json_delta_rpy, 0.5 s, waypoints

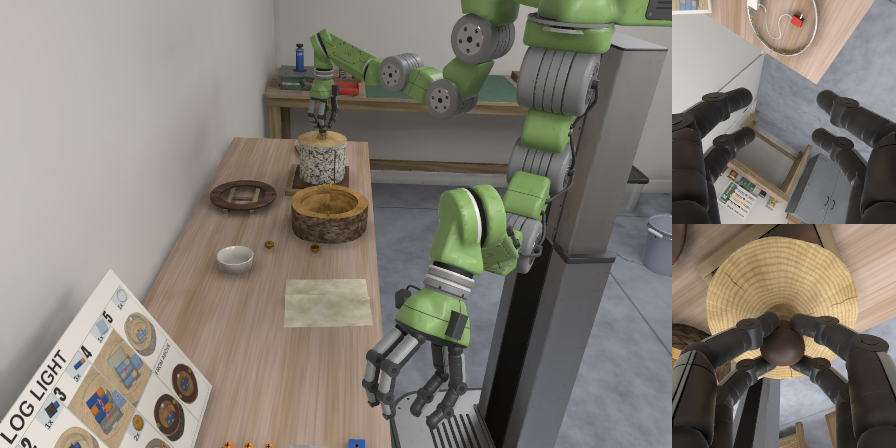R 424 -614 208, 0 0 -100, -58 -81 0, 7, tips 21 -11 144, 18 12 144, -18 11 144, -18 -13 145. L 405 619 253, 36 46 -81, -87 -14 -47, 51, tips 18 33 147, 18 -33 147, -18 -33 147, -18 33 147. Base. Camera 550 1101 779, -9 -87 -48, -100 9 3

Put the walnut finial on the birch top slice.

{"right": {"position": {"x": -0.1, "y": 0.3, "z": -3.4}, "rotation": {"roll": 0.0, "pitch": -0.2, "yaw": -5.3}, "grip": 0.00, "thumb": {"thumb_x": -2.6, "thumb_y": 15.0, "thumb_z": -7.8}, "index": {"index_x": 0.0, "index_y": -24.0, "index_z": -12.0}, "middle": {"middle_x": 0.0, "middle_y": -23.0, "middle_z": -12.0}, "ring": {"ring_x": 0.0, "ring_y": 26.6, "ring_z": -14.0}}, "left": {"position": {"x": 0.1, "y": 0.2, "z": -0.2}, "thumb": {"thumb_x": 0.0, "thumb_y": -0.2, "thumb_z": 0.0}, "index": {"index_x": 0.0, "index_y": 0.0, "index_z": 0.2}, "middle": {"middle_x": 0.0, "middle_y": 0.0, "middle_z": 0.2}, "ring": {"ring_x": 0.0, "ring_y": 0.0, "ring_z": 0.2}}, "base": {"forward": 0.1, "left": 0.0, "turn_left": 0.0}}
